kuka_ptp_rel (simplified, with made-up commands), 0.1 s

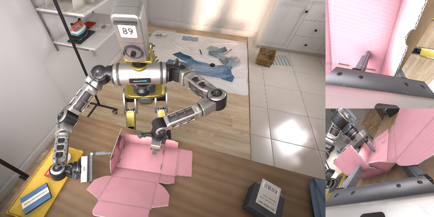R joints 58 38 -51 61 -47 89 -60, 508 -147 65, -19 94 -28, 90 5 -44, 107. L joints 100 32 -106 109 -82 71 -27, 396 70 15, -2 -13 -99, -98 18 0, 53. Torso joints 246. Base. Camera 834 91 850, -65 3 -76, 5 100 0

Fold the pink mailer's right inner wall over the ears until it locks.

R: PTP_REL {A1 -1.47, A2 1.30, A3 0.53, A4 3.32, A5 1.00, A6 -1.54, A7 -0.26}
L: GRIP(53.9)
